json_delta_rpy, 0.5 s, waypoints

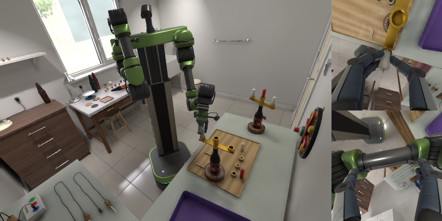R 276 -200 1448, 0 0 -100, 100 0 0, 126, tips 0 -75 146, 12 74 147, -12 74 147. L 608 90 1079, -5 4 -100, 72 -69 -7, 9, tips 0 13 144, 12 -14 146, -12 -13 146. Base. Camera 1209 -219 1662, -83 17 -53, 28 95 -13

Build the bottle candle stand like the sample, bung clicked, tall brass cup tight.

{"right": {"position": {"x": 0.0, "y": 0.1, "z": 0.0}}, "left": {"position": {"x": 0.1, "y": -0.5, "z": 0.5}, "grip": 0.10, "thumb": {"thumb_x": 0.0, "thumb_y": 2.5, "thumb_z": 0.3}, "index": {"index_x": 0.0, "index_y": -2.2, "index_z": 0.2}, "middle": {"middle_x": 0.0, "middle_y": -2.2, "middle_z": 0.1}}, "base": {"forward": 0.0, "left": 0.1, "turn_left": 0.0}}
